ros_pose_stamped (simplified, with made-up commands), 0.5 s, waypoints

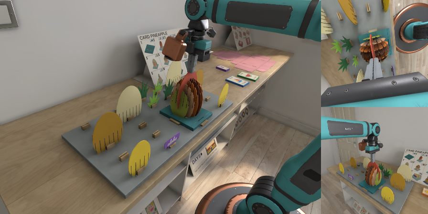R 480 126 231, 0 0 -100, -95 -31 0, 1. Camera -91 628 520, 71 -46 -53, -51 -86 6
pose: {position: {x: 0.4800, y: 0.1261, z: 0.2310}, orientation: {x: 0.811, y: -0.585, z: 0.000, w: 0.001}}
gripper: {position: 0.0009}

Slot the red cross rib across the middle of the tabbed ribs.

pose: {position: {x: 0.4799, y: 0.1259, z: 0.2065}, orientation: {x: 0.811, y: -0.585, z: 0.000, w: 0.000}}
gripper: {position: 0.0004}
